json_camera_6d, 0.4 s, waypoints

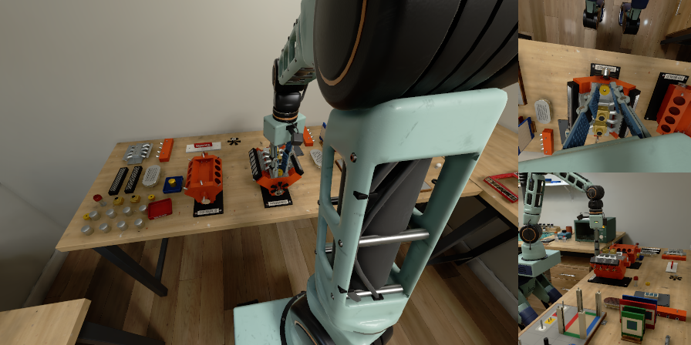R 66 -13 625, 0 71 70, -85 37 -37, 27. Base. Camera 1392, 0 -70 -71
{"arm": {"position": [0.066, -0.013, 0.625], "rotation": [0.519, 0.600, -0.609, -0.855, 0.365, -0.369], "gripper": 0.027}, "base": [0.000, 0.000, 0.000]}

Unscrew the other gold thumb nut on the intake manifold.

{"arm": {"position": [0.066, -0.014, 0.625], "rotation": [0.519, 0.602, -0.607, -0.855, 0.366, -0.368], "gripper": 0.012}, "base": [0.000, 0.000, 0.000]}
